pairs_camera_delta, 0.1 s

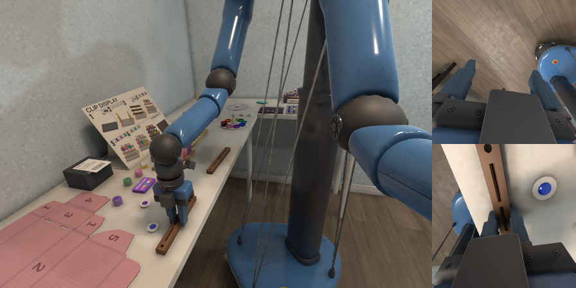R -106 213 635, 7 90 43, -95 -6 30, 23. L 218 275 149, 7 90 43, -34 -38 86, 94. Base. Camera 473, -7 -90 -43

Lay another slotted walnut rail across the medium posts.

R: position x=-3 y=-36 z=-18 rotation rx=-0.1 ry=+0.0 rz=+0.1 grip=-11 | L: position x=+0 y=+0 z=+0 | base forward=+0 left=+0 turn_left=+0.0
